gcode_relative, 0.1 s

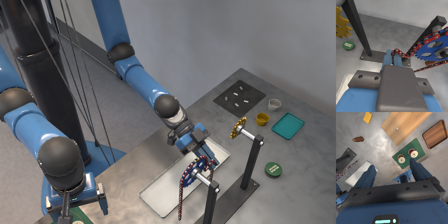R 678 -214 295, 2 0 -100, -38 -92 -1, 94. L 722 183 187, 87 10 -49, 12 -99 0, 8. Camera 1093 -289 1032, -54 43 -73, 63 78 0

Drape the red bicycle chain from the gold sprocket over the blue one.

T2 G91 G1 X0.8 Y-8.4 Z-10.9 A0.0 B0.0 C0.0 S7.9
